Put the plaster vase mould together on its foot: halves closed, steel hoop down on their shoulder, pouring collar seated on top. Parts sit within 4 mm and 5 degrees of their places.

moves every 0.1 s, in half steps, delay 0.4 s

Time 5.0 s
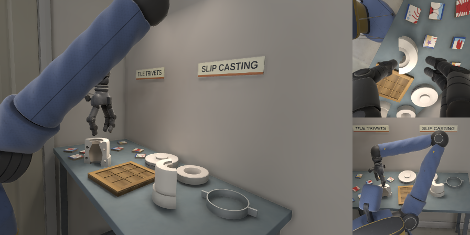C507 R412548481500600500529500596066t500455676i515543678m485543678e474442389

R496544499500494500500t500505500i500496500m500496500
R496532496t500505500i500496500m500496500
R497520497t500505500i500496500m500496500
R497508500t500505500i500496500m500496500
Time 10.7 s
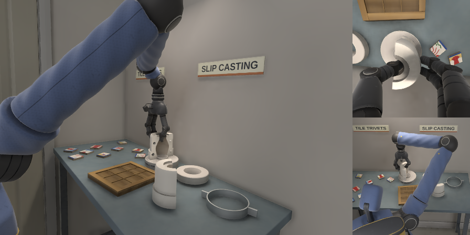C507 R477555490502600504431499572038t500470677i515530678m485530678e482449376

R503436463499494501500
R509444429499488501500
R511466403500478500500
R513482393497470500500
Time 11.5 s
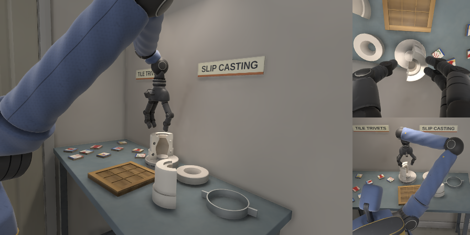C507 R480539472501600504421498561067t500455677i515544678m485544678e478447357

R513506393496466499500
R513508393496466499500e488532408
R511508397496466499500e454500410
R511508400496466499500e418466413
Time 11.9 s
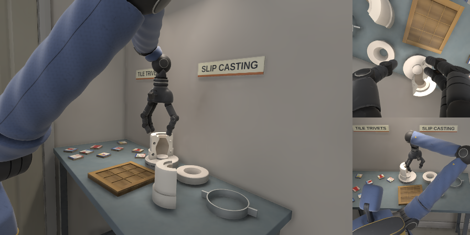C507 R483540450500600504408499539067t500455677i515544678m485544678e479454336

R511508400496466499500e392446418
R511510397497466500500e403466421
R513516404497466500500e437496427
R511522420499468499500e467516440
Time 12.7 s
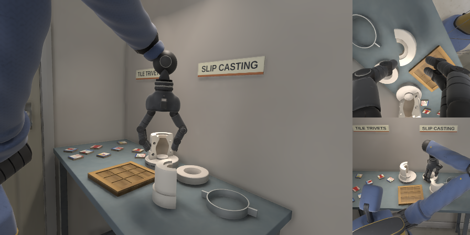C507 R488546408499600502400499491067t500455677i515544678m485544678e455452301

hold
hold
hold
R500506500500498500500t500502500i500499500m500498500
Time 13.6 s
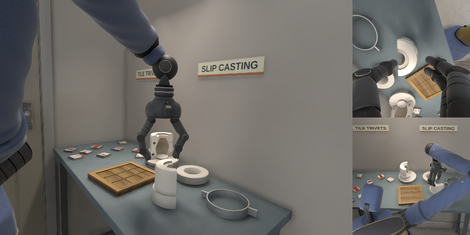C507 R489550405500600500402500482066t500455677i515544678m485543678e455454299

R497526500t500505500i500495500m500495500
R497518500t500505500i500495500m500495500
R497508500t500505500i500495500m500495500
Rt500505500i500496500m500495500
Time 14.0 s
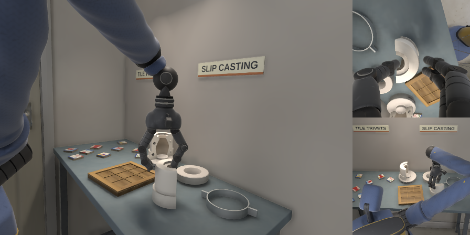C507 R489560405500600500402500482053t500462677i515537678m485537678e460459298

Rt500505500i500496500m500495500
Rt500505500i500496500m500495500
Rt500501500i500496500m500495500
Ri500496500m500499500
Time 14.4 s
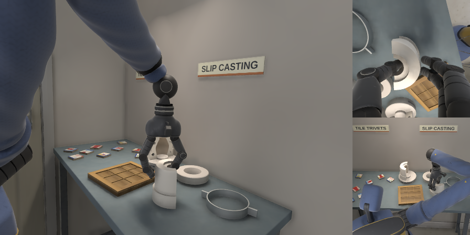C507 R489564405500600500402500482042t500468677i515532678m485531678e462461298

Rt500504499i500499500m500497499
Rt500511497i500495499m500493498
Rt500517495i500490497m500488497
R499490499t500518494i500488496m500487496
R497482500i500487496m500486496
R498464507500498500500t500517494
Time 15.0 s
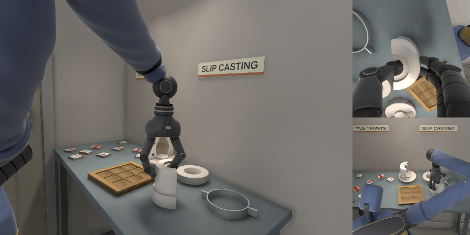C507 R489563405500600500402500482034t500471677i515527678m485527678e462461298

R500448514500492500500
R503438525501484499500
R505446540501474499500
R508456548500462500500
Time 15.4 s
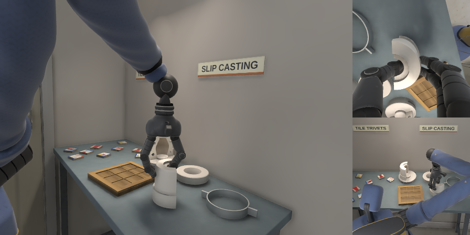C507 R489561405499600500402499482032t500473677i515527678m485527678e461459299

R509466552500454500500
R508470551501450499500
R506472552501446499500
R508474554501446499500
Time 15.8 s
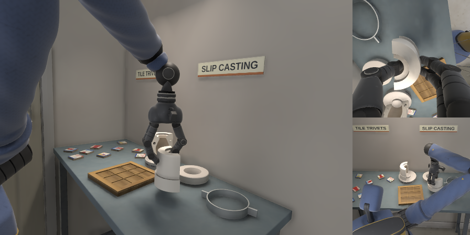C507 R490552413499600500407499464032t500473677i515527678m485527678e460453306

R508476554501446499500
R509476555501446499500
R508476554503446500500e502478551
R508478554503446500500e512488550
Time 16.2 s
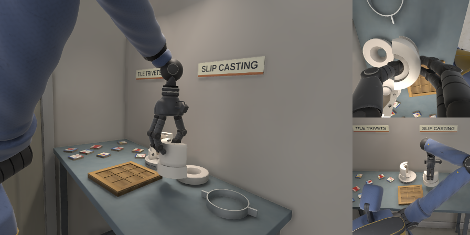C507 R493548424499600499426499432032t500473677i515527678m485527678e462447318

R509480555503446500500e532508544
R509482555501448499500e531506546
R508484557501448499500e513492551
R502484557501446499500e501482555
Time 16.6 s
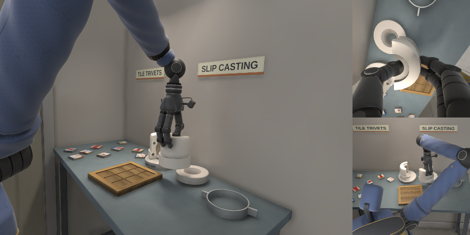C507 R495545436499600499458499409032t500473677i515527678m485527678e463441330

R499486557503446500500e515498550
R501490555503446500500e531512546
R501496555503446500500
R496502557503446500500e521506550
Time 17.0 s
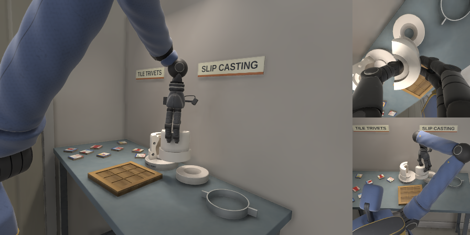C507 R498544448500600499496499400032t500473677i515527678m485527678e466440342

R489506555503448500500e532520547
R485514548503456500500e533524540
R484520541503462500500
R483516528501474499500
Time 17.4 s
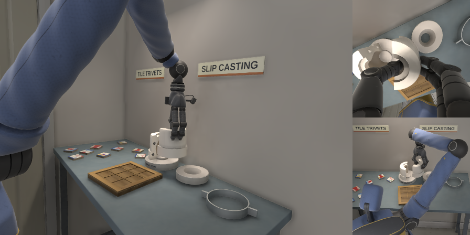C507 R498545460499600499535499406032t500473677i515527678m485527678e470440353

R486508517501484499500
R490498507
R494494500501498501500
R497490497
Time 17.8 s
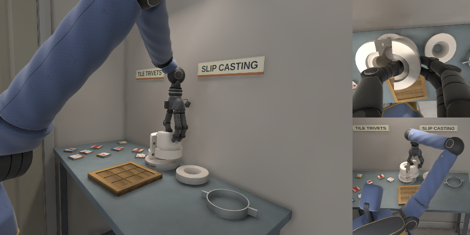C507 R496550469500600499559499419032t500473677i515527678m485527678e474442361

hold
hold
hold
R494494503
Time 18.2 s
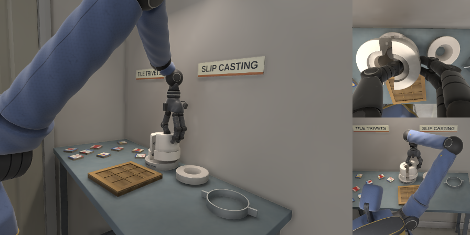C507 R495552470500600499561499421032t500473677i515527678m485527678e474442361

R491498506500500500500
R487504513497500500500
R484508515e519514531
R481504518e529524524
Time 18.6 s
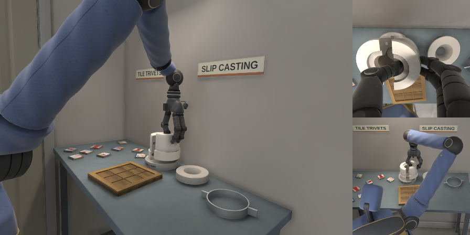C507 R495552470500600499561499421032t500473677i515527678m485527678e474442362

R483500514500500500500e528526517
R486492511
R489490508
R490490507
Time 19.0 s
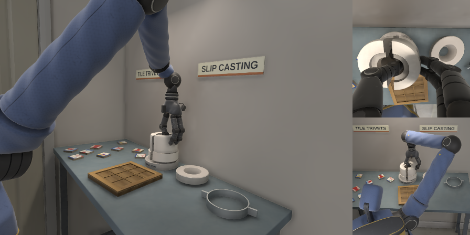C507 R492555473500600497561498421032t500473677i515527678m485527678e477444366

R491492506
hold
hold
hold
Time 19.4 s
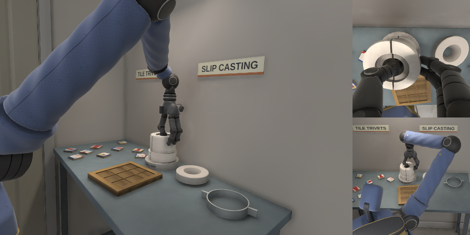C507 R490555475500600497561498421032t500473677i515527678m485527678e478445368

R499496499t500508498i500493498m500492498
R499494499t500501500i500499500m500500501
Rt500498500i500502500m500501500
R497492500t500497500i500503500m500503500
R497486500t500497499i500504499m500503499
R496480499t500492499i500507500m500507499
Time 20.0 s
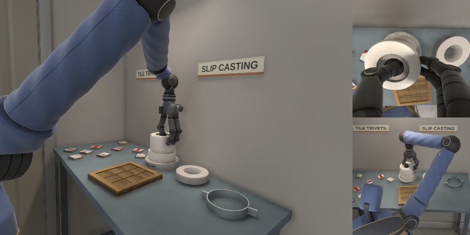C507 R490556476500600497561498421032t500473677i515527678m485527679e478445369

R497468497t500492500m500507499
R499458499t500494500
R497452500m500502500
R496454499
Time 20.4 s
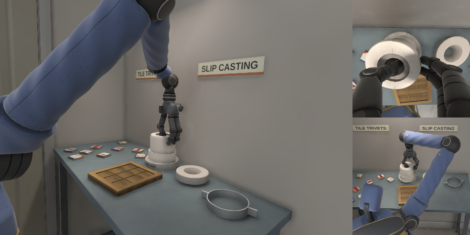C507 R490554476500600497561498421040t500469677i515531678m485531679e477445369

R497462497
R499474499
hold
R497496500
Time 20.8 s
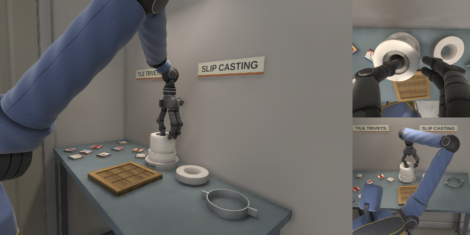C507 R490546476500600498561498421052t500462677i515536678m485537678e473441368

hold
hold
R502494490500502500500t500496500i500505500m500504500
R510490479500506500500t500488500i500513500m500512500
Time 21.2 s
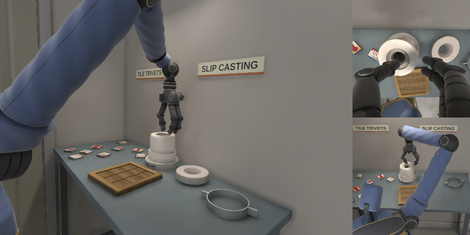C507 R490542476500600497561498421052t500462677i515536678m485537678e472440368

R523488461501510499500t500480500i500521500m500520500
R536486442501512499500t500475500i500525500m500525500
R548488423500514500500t500475500i500527500m500527500
R556492412500514500500t500474500i500523500m500523500e487500435
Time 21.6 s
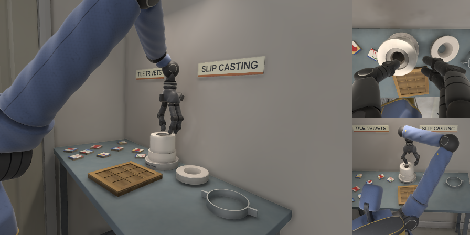C507 R491542474500600497560498420061t500457677i515541678m485540678e472440366

R558498407499514499500t500480501i500519500m500519500e482498433
R559502406499514499500t500488500i500515499m500515499e494510433
R559512406499514499500t500492499m500510499e502520436
R562518406499514499500t500495499e482502445
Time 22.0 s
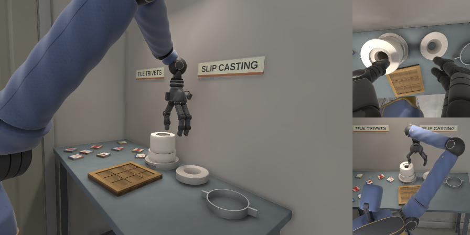C507 R501540459499600499552499415123t500426677i515572679m485572679e471441353

R559520409499516499500e479500450
R556522409500516497500t500499500e494512448
R558530407500514497500t500501500
R559534409499514499500
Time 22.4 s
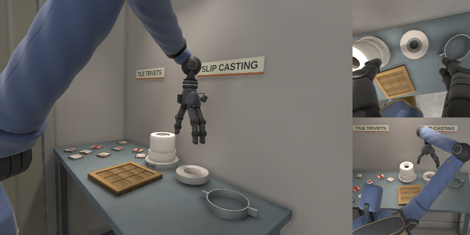C507 R514543440499600499543499410152t500412677i515586678m485587678e469443339

R558538410499516499500
R556542414499516499500
R553548417500514497500
R549554424499514499500
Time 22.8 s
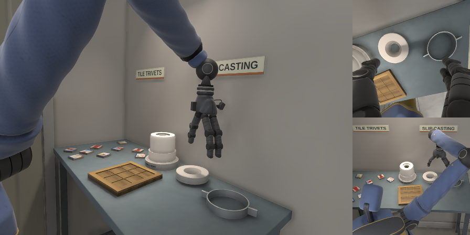C507 R526549421499600500533500406152t500412677i515586678m485587678e468447326

R538560438499514499500
R526558458497514497500
R512546478500510497500
R503530492500506497500
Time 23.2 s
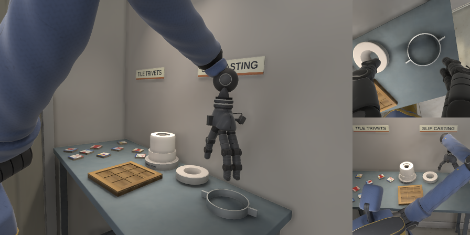C507 R537560403499600500523501403152t500412677i515586678m485587678e470455316

R499512499
hold
hold
R497502497t500504500i500496500m500495500
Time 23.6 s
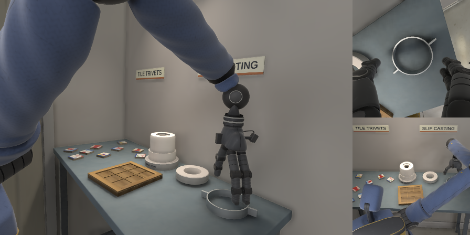C507 R541570398499600500516500401152t500412677i515586678m485587678e473460312

R499512496t500505500i500495500
R500526497t500505500i500495500m500495500
R500534497t500503500i500495500m500495500
R499534499t500503500i500495500m500495500
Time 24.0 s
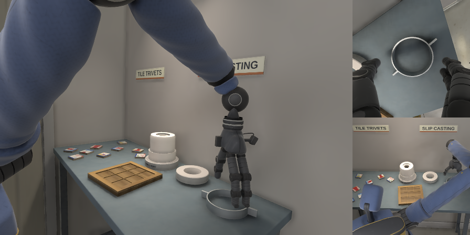C507 R541571397500600500515500401151t500413677i515586678m485586678e473461312

R499528499i500496500m500495500
R497522500t500503500i500496500m500495500
R497514500t500503500i500496500m500495500
R496506499t500503500i500496500m500495500
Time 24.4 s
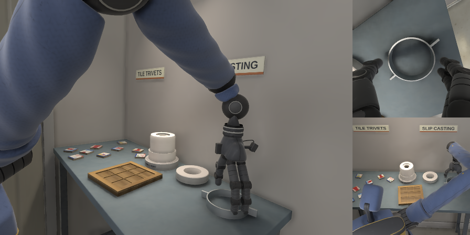C507 R541578397500600500515500401137t500418677i515578678m485578678e475464311

Rt500504500i500496500m500495500
Rt500504500i500496500m500501500
Rt500504500i500501500
Rt500499500i500499500m500499500
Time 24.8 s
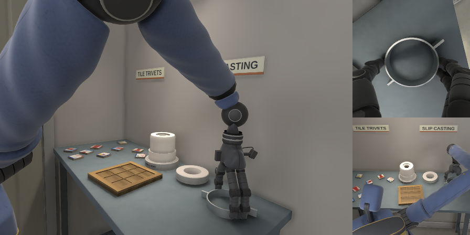C507 R541582397500600500515500401129t500422677i515573678m485573678e477466311

Rt500506501i500493501m500492501
R499496499t500515502i500486502m500485502
Rt500522502i500482502m500482502
Rm500483501
Rt500522501i500483501m500483501
R497492500
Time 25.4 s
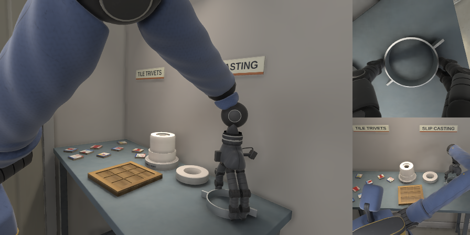C507 R541582397500600500515500401121t500426677i515570678m485570678e477466311

R497484500
R494468503
R489450506
R473432518500502500500
R454424536500504500500
R440424550500506500500e467444532
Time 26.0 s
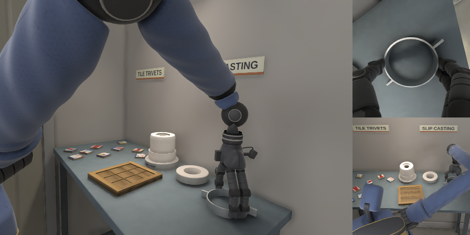C507 R541581397500600500515500401120t500427677i515570679m485569679e476465311

R431430559500508500500e464440538
R424434563500508500500e473454532
R423440564501508501500
R424442563501508501500
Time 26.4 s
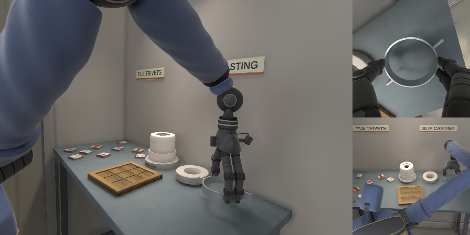C507 R535568403500600500513500401120t500427677i515570679m485570679e470456314

R423442564501508501500
R420442567501508501500
R421444571501508501500
R426448575501506501500e508488543
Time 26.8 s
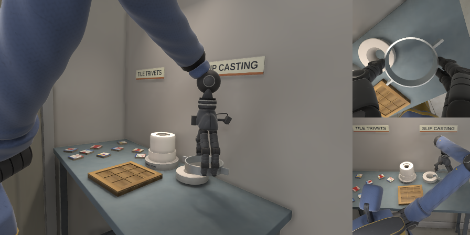C507 R520555416501600499507499400120t500427677i515570679m485569679e465448321

R428452578501506501500e514492548
R434458584501508501500
R438462591501508501500
R445468598501508501500
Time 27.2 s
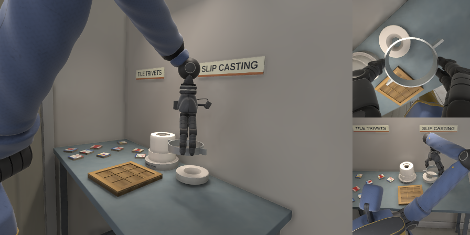C507 R505544431501600499502499400120t500427677i515570679m485569679e463442329

R455476603501508501500
R465486607503508503500
R472496609503508503500e526502595
R480506603501506501500e530512591
